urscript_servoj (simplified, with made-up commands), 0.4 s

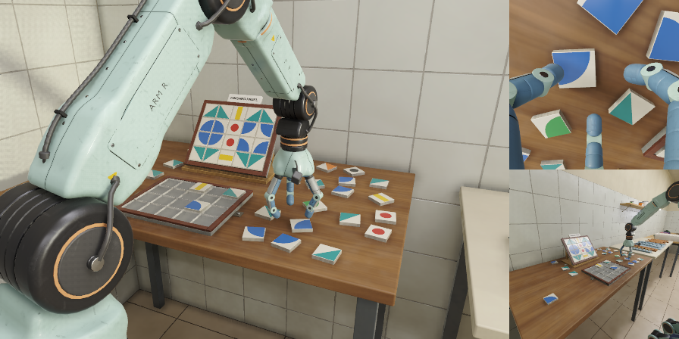R joints -7 29 95 -1 46 -93, 501 63 48, 0 1 -100, -17 98 1, 66, tips 0 -42 147, 35 21 147, -35 21 147. Torso joints 237. Base. Camera -171 -405 471, 70 61 -37, 65 -76 -1
servoj([-0.1191, 0.5033, 1.6637, -0.0195, 0.8103, -1.6152])
rq_move(136)
set_thumb([0.000, -0.042, 0.147])
set_index([0.035, 0.021, 0.147])
set_middle([-0.035, 0.021, 0.147])
set_torso([0.237])
set_base([0.000, 0.000, 0.0000])

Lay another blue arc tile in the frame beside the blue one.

servoj([-0.0825, 0.5354, 1.6416, -0.0231, 0.8002, -1.6836])
rq_move(135)
set_index([0.035, 0.020, 0.147])
set_middle([-0.036, 0.021, 0.147])
